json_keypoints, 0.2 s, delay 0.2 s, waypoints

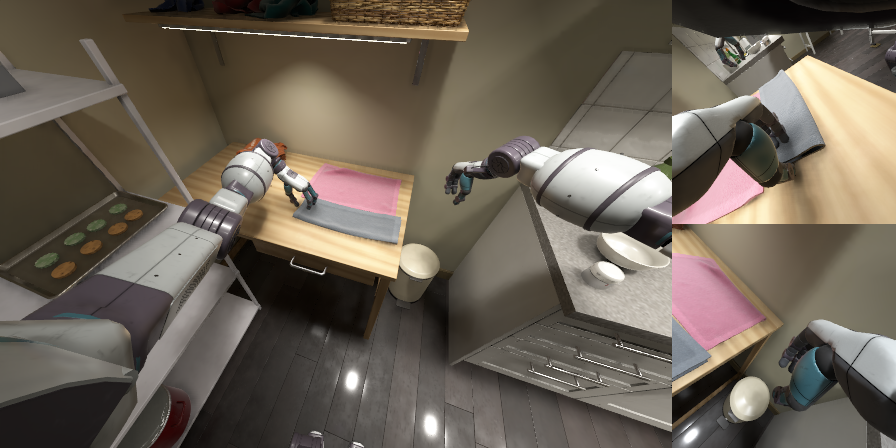R 849 -274 974, -1 0 -100, 97 23 -1, 37, tips 21 30 153, 30 87 155, 6 87 154. L 820 305 844, -1 -13 -99, 9 99 -13, 39, tips 21 -28 153, 30 -88 155, 6 -88 154. Base. Head 12 48. Camera 150 16 1506, 66 14 -74, 21 -98 0
{"right": {"points": [849.8, -273.9, 1093.8, 821.2, -280.1, 974.0, 876.4, -267.3, 973.6], "thumb": [21.1, 29.7, 152.8], "index": [30.1, 87.0, 154.6], "middle": [6.2, 86.6, 154.2]}, "left": {"points": [820.8, 320.8, 963.4, 822.7, 334.5, 840.6, 817.4, 276.0, 848.3], "thumb": [21.2, -28.4, 153.0], "index": [30.0, -88.0, 154.6], "middle": [5.7, -88.2, 154.4]}, "base": [0.0, 0.0, 0.000], "head": [0.209, 0.837]}

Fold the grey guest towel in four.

{"right": {"points": [852.0, -273.8, 1093.4, 822.9, -280.2, 973.7, 878.3, -267.4, 973.1], "thumb": [21.4, 29.9, 152.9], "index": [30.0, 87.1, 154.6], "middle": [6.2, 85.8, 154.2]}, "left": {"points": [820.4, 321.8, 959.3, 822.5, 334.9, 836.3, 817.6, 275.6, 844.6], "thumb": [21.3, -26.6, 152.9], "index": [29.9, -87.4, 154.5], "middle": [5.7, -87.4, 154.4]}, "base": [-0.2, -0.2, 0.000]}
